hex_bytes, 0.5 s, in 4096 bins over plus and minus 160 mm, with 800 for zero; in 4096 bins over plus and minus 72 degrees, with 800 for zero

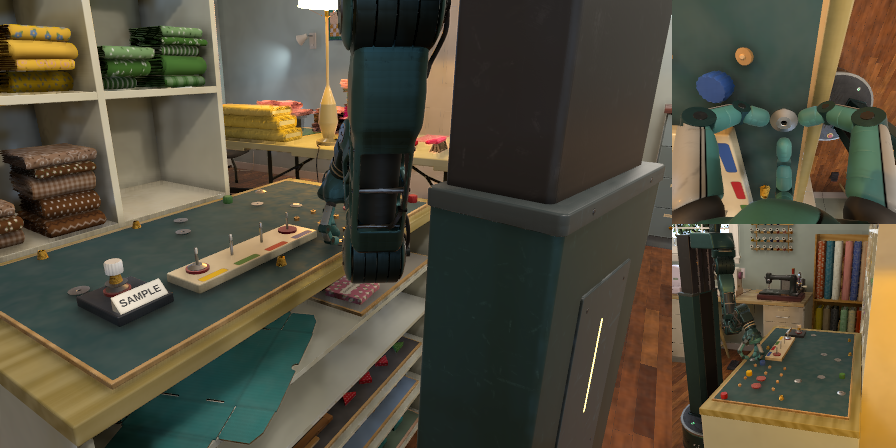R 10 351 934, 0 100 0, 46 0 -89, 37, tips 0 -27 136, 23 13 136, -23 13 136. Base. Camera 1145, 0 32 95, 100 1 0

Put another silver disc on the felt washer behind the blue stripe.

7F880185E800800800DA080086680C7A97D67FF84D7D47FF800800800
